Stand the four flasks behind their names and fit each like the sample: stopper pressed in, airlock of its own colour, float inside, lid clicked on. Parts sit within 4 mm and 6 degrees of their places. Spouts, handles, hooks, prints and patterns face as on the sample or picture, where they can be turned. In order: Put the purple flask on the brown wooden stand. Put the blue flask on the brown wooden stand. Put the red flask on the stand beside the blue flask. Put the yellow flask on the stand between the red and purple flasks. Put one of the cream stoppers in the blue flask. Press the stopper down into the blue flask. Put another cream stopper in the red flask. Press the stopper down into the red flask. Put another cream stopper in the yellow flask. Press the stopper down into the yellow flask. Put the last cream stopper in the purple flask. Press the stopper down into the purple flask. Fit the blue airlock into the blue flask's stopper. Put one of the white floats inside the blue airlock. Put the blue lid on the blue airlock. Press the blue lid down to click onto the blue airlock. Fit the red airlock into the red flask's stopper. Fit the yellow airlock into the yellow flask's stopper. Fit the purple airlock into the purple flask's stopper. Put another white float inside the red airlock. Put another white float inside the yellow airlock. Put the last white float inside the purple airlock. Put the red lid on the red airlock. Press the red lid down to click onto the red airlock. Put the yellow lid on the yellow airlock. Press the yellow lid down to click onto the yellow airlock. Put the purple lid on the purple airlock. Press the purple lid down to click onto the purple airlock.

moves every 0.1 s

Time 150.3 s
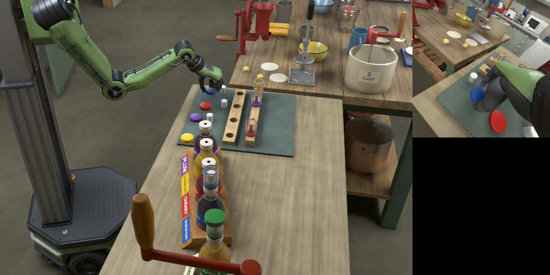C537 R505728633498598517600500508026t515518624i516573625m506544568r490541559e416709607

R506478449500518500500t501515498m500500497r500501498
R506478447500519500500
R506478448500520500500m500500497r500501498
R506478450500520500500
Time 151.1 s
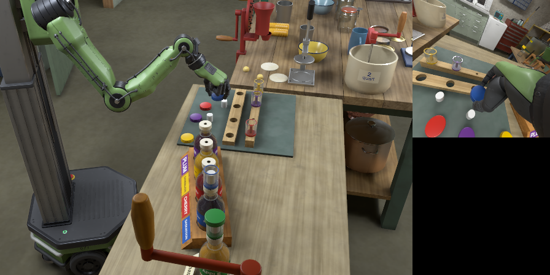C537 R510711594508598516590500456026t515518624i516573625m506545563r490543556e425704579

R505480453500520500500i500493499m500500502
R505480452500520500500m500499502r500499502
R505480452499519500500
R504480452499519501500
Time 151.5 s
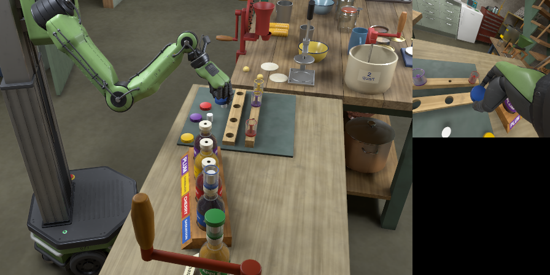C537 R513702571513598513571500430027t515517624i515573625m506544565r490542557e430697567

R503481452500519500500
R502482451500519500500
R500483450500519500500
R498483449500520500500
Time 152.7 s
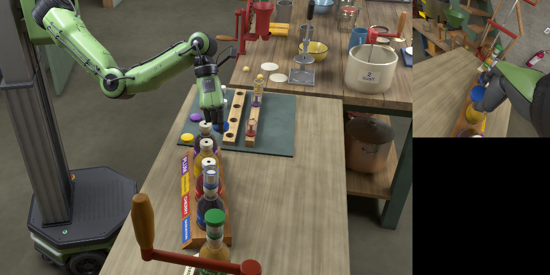C537 R510683504517599500500500400026t515517624i515573625m506544565r490542557e436669541

R491488445499506500500t500512498i501487497
R491488445t500514498
R491488445500498500500t501515497i502485497m500501499r500500499
R491488446500495500500
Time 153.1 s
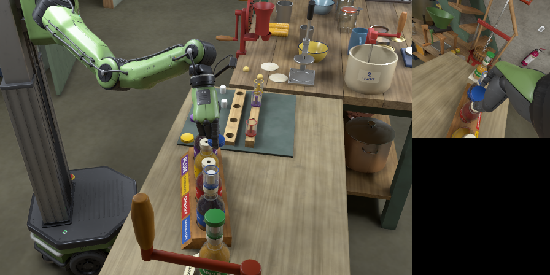C537 R507678481517599500495501400026t514517624i515572625m506545564r490543556e436657535

R492489450499491500500
R494492457499488499500
R496500467499488499500
R497507478499491500500
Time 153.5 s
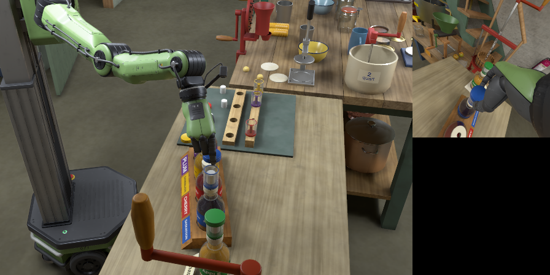C537 R503675462517598503509501400026t514518624i516573625m506545563r490543556e436644531

R500509489499495500500
R501505497t501513498i500487497
R501502500t501508499i500492499
R501501501t501506499i500493499r500500501
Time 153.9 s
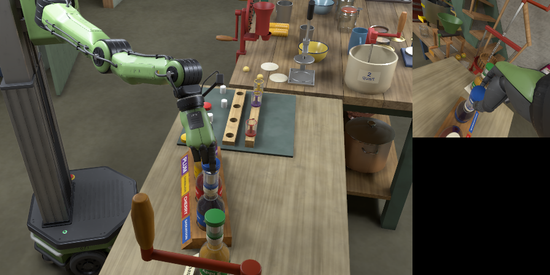C537 R503678459517598503514500401027t515518624i515573625m506545563r490543556e436643531

R500501501m500499501
R500501501
Rt500508500m500499502r500499501
Rt500510499i501491498m500500501
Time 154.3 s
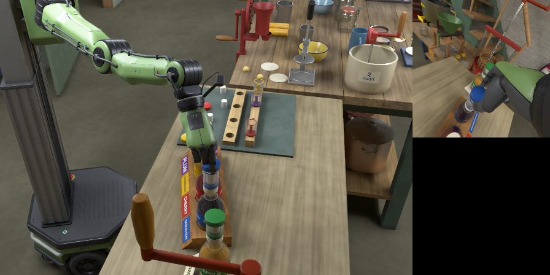C537 R503679459517599503514500401027t515517624i515573625m506544564r490543557e436643531

Rt501511499i502489498m500501499r500500499
Rt500507499i501493499r500501499
R500500501500501500500m500500499
R500502502500502500500m500499501r500500501
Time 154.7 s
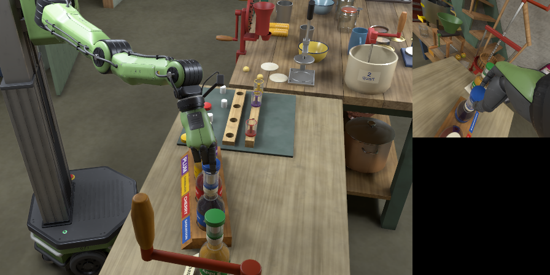C537 R503679459517599503513500401027t515517624i515573625m506545563r490543556e436643531

R500504503500503500500
R500505502500503500500
R500505501500502500500
R500505500
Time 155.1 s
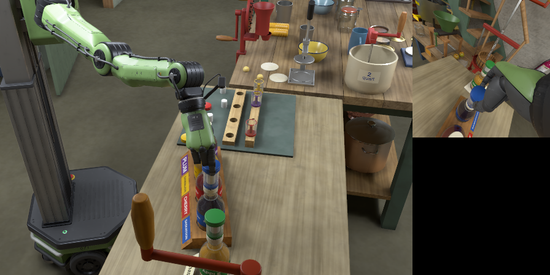C537 R503680460517598502509500400027t515517624i515573625m506544564r490543557e436645531

R500505500500501500500
R500504501
R500503501500501500500
R500502500
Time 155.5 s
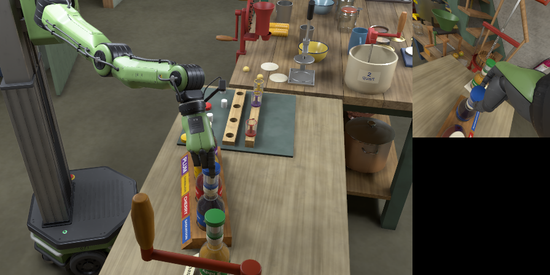C537 R503682460517598502508500400027t515517624i515573625m506544564r490543557e436646531

hold
hold
hold
Rt500504500i500496500
R500500501t501500500i500499500
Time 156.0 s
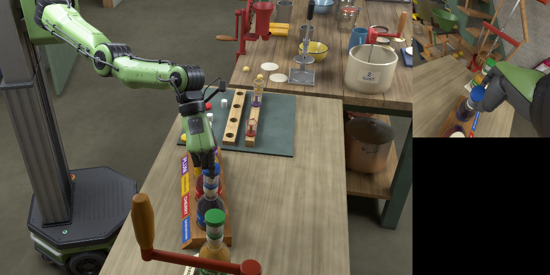C537 R503683460517598502508500400027t515517625i515573625m506544564r490543557e436646531

Rt500498500i500501500
R500499500t500497500i500503500
R500495500t499496500i500504500
R500491500500499500500t500496500i500506500m500500502r500499502
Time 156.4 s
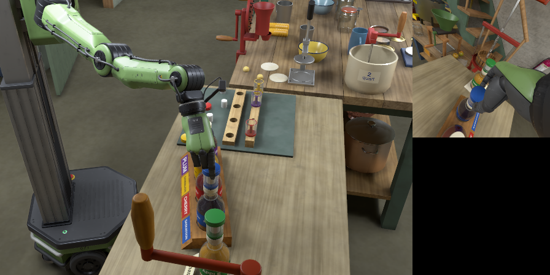C537 R503682460517598502508500400031t515514625i515576626m506544564r490543557e436646531

R500489500500498500500t500498500m500499506r500499505
R500489501500497501500t500506500i500497500m500499509r500498508
R499491506499496504500t501514498i501486498m500500506r500499506
R499493511499495506500t500504500i500497500m500501504r500499504
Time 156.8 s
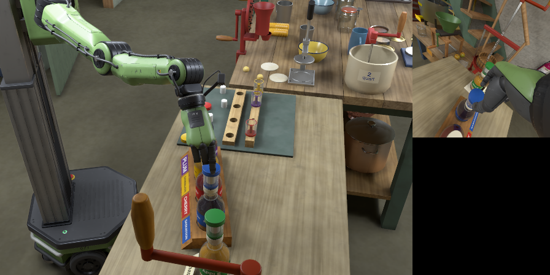C537 R503678461515599502512500401026t515518624i515574625m506543573r490541565e436645531

R499497514499495507500t501513498i501488498m500500501r500500501
R499498514499494508500t500497501i500504501m500500501
R498500511499492508500
R498501507499492507500
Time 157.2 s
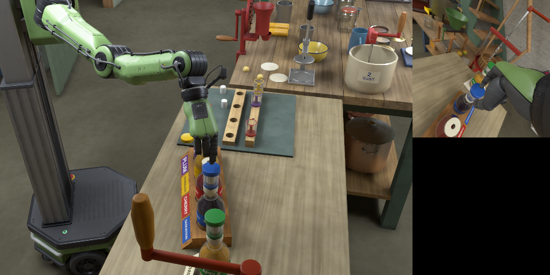C537 R502677466504600501522500402022t515521624i515573625m506543574r490541566e436647532

R499502504499495504500t500497500
R500503502
R500505501500501500500
R500508500
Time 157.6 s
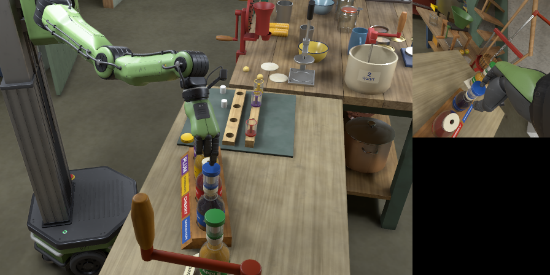C537 R502678467500600500525500403026t515518624i515575626m506543574r490541566e436648532

R500511500500501500500
R501514500500501500500
R501519499
R501525498501501501500
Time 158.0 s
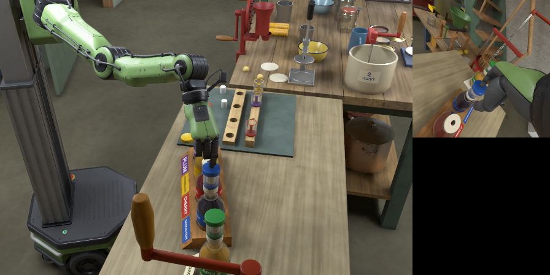C537 R502680467502600498524498403026t515518624i515575625m506543574r490541566e436650532

R502525498502501502500i499501500
hold
R502523499i500503501
hold
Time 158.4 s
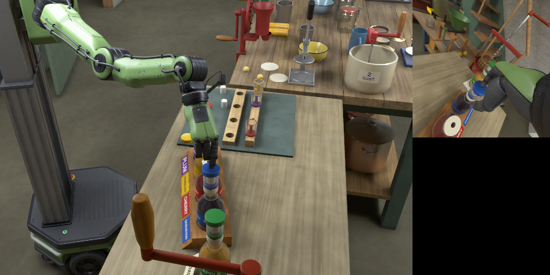C537 R502681466503600496523495403025t515518624i514573624m506543574r490541566e436651532

R501521500
R501514500i500504502
R500506501i500504503
R500498500504499503500
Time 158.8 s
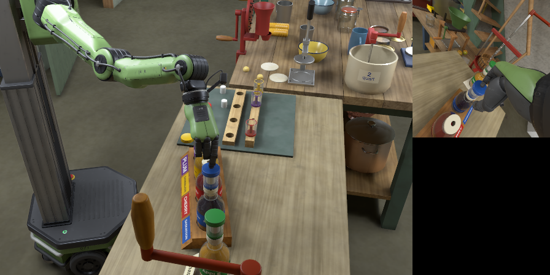C537 R502680467501600498523497403026t515518624i515575626m506543574r490541566e436651532

R500491501503498502500i501504502
R503486508502498501500
R506484519501498500500t500499500i500500499
R513495534501500500500t500496500i500501498
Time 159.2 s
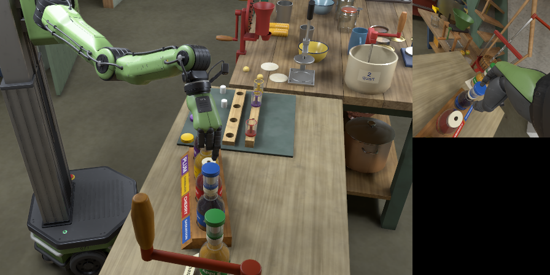C537 R504675472500600500526499403028t515518624i515578626m506543574r490541566e437650533

R518510546
R521518551500499501500
R520519551500496500500
R520517551500493500500
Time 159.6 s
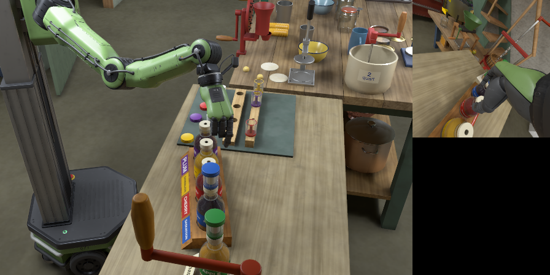C537 R512682493500600499529499404032t515515624i515579625m506543574r490541566e439660539

R520517551501490500500
R521518551501488500500
R521518551500486500500
R521518551500484500500
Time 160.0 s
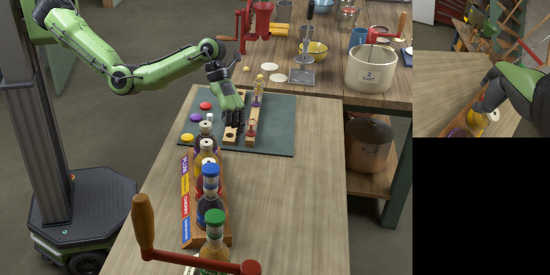C537 R520690515500600499546499411032t515514624i515579625m506543574r490541566e441670547

R521517551501483500500
R521517551501482500500
R521517551500481500500
R521518551500481500500
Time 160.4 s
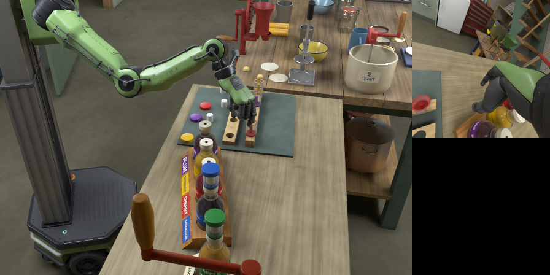C537 R528697536500600499568500427032t515514624i515579625m506543574r490541566e443677557

R521517551501481500500
R521517551501481500500
R521517549500482499500
R516521539500485499500
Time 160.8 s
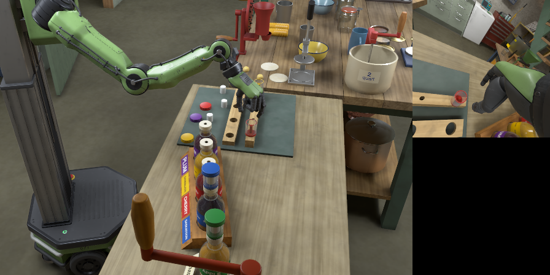C537 R536705557500600500585500448032t515514624i515579625m506543574r490541566e445681568

R511522527500490500500
R505517513500495500500
R502509505
hold
